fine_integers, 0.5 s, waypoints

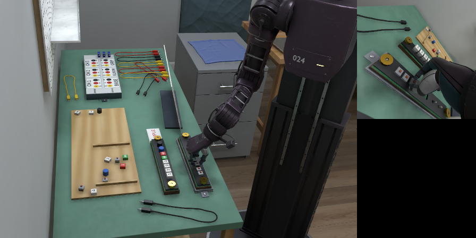R 269 -242 45, -17 0 -99, 68 -72 -12, 4, tips 13 26 104, 13 50 106, 6 38 53, -9 35 47, -18 35 43. Base. Camera 1223 226 896, -73 -42 -54, -54 84 7
26932,-24174,4486,-28495,-11448,2458,449,1300,2647,10420,1313,4959,10551,577,3752,5315,-864,3508,4692,-1830,3496,4260,0,0,0

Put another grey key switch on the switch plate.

27242,-24198,4207,-28825,-11596,1542,0,1361,3748,10098,1487,3777,10112,575,3751,5301,-882,3524,4684,-1785,3450,4283,3,3,2
